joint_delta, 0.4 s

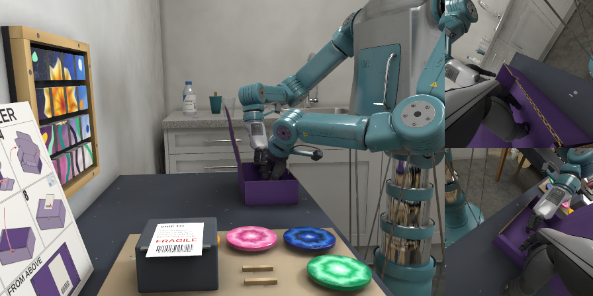R joints 43 31 -56 95 58 -80 -35, 415 -144 52, -4 -33 -94, 11 94 -34, 46, tips 15 5 124, 15 89 125, 6 43 74. L joints 34 17 -54 86 56 -56 -62, 426 -4 17, 29 -6 -96, 15 99 -1, 16, tips 13 -27 123, 14 -74 125, 6 -43 72. Torso joints 374. Base. Camera 690 958 322, -14 -97 -18, -99 15 -2

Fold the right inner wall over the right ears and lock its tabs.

R503506499504499492500499t500500500i500500500m500500500 L499498497480505502487507t502507502i501501501m500500500 B500500500
